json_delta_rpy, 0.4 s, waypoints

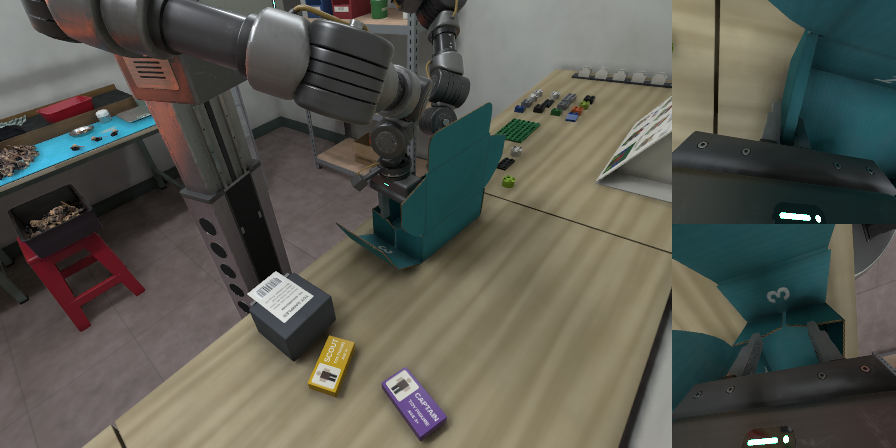R 396 20 89, 1 1 -100, -92 39 -1, 63. L 483 232 26, 34 -12 -93, -36 -93 0, 9. Base. Camera 632 -569 596, -44 65 -62, 87 48 -12

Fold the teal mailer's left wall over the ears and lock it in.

{"right": {"position": {"x": 1.4, "y": -1.5, "z": -9.7}, "rotation": {"roll": -0.6, "pitch": -0.2, "yaw": -0.1}}, "left": {"position": {"x": 3.7, "y": -2.5, "z": -2.0}, "rotation": {"roll": -1.4, "pitch": -2.6, "yaw": -0.5}, "grip": 0.08}, "base": {"forward": -0.1, "left": 0.0, "turn_left": 0.0}}
